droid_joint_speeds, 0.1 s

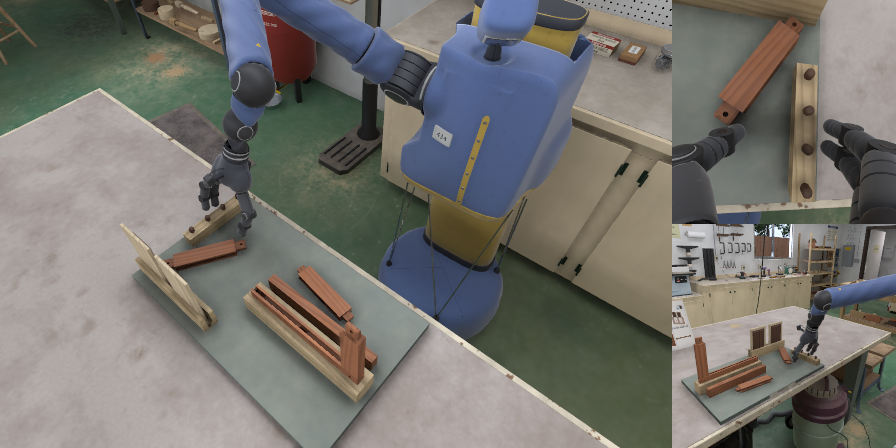R joints 144 45 -133 119 -70 10 -113, 735 -343 59, 33 -12 -94, -5 -99 11, 101, tips 0 -62 176, 15 61 178, -15 62 178. Torso joints 478. Base. Camera 1107 356 890, -48 -42 -77, -63 77 -3

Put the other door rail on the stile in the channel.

[-0.12, -0.29, 0.04, -0.63, -0.03, 0.79, 0.41, 0.46, 0.000, 0.000, 0.000, 0.000, -0.044, 0.000, 0.000, -0.039, 0.000, -0.001, 0.002, 0.001, 0.01]
